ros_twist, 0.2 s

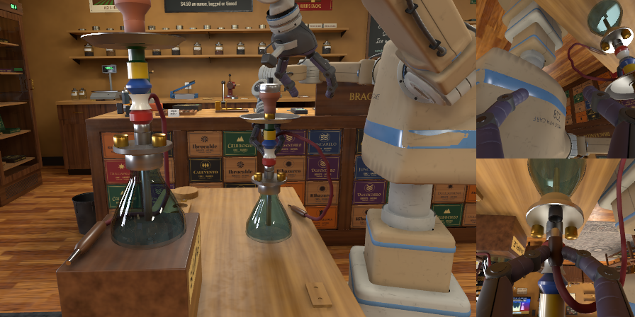R 381 -79 247, -18 68 -71, -97 -25 0, 11, tips 0 -14 144, 0 13 146. L 253 181 433, -29 -49 -82, 86 -51 0, 68, tips 0 42 146, 0 -42 146. Base. Camera 221 937 462, 24 -95 -22, -97 -24 -1

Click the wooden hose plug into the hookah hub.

right_twist: {linear: {x: 0.004, y: -0.002, z: -0.006}, angular: {x: 0.00, y: 0.00, z: 0.00}}
right_gripper: {position: 0.000}
right_thumb: {thumb_x: 0.000, thumb_y: 0.000, thumb_z: 0.000}
right_index: {index_x: 0.000, index_y: 0.000, index_z: 0.000}
left_twist: {linear: {x: 0.000, y: 0.000, z: 0.000}, angular: {x: 0.00, y: 0.00, z: 0.00}}
left_gripper: {position: 0.068}
left_thumb: {thumb_x: 0.000, thumb_y: 0.000, thumb_z: 0.000}
left_index: {index_x: 0.000, index_y: 0.000, index_z: 0.000}
cmd_vel: {linear: {x: 0.000, y: 0.000}, angular: {z: 0.00}}
